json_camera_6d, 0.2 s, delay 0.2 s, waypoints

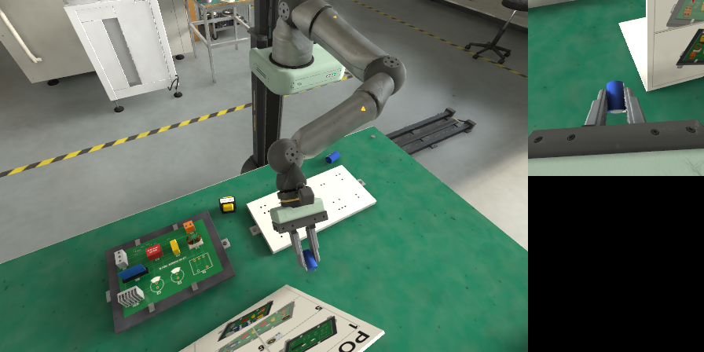R 95 176 551, 22 97 3, -95 22 -24, 23. Camera 578, 2 -65 -76
{"arm": {"position": [0.095, 0.176, 0.551], "rotation": [0.240, -0.021, -0.970, -0.945, 0.223, -0.239], "gripper": 0.023}}

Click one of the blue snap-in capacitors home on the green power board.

{"arm": {"position": [0.095, 0.155, 0.546], "rotation": [0.088, 0.171, -0.981, -0.978, 0.200, -0.053], "gripper": 0.000}}
